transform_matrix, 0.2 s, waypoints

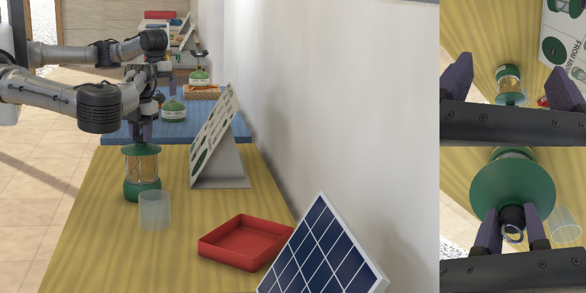R 429 -204 189, 0 0 -100, 83 -56 0, 31. L 525 70 258, 4 -15 -99, 86 -49 11, 94. Base. Camera 231 -1813 643, 25 92 -29, 97 -26 1
right matrix: 0.557 0.831 0.001 0.429 0.831 -0.557 0.002 -0.204 0.002 0.000 -1.000 0.189; gripper: 0.031
left matrix: 0.503 0.863 0.038 0.525 0.857 -0.493 -0.150 0.070 -0.111 0.109 -0.988 0.258; gripper: 0.094
base: 0.000 0.000 0.000

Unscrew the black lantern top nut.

right matrix: 0.543 0.840 0.001 0.429 0.840 -0.543 0.002 -0.204 0.002 0.000 -1.000 0.189; gripper: 0.040
left matrix: 0.503 0.863 0.038 0.525 0.857 -0.493 -0.150 0.069 -0.111 0.109 -0.988 0.258
base: 0.000 0.001 0.000
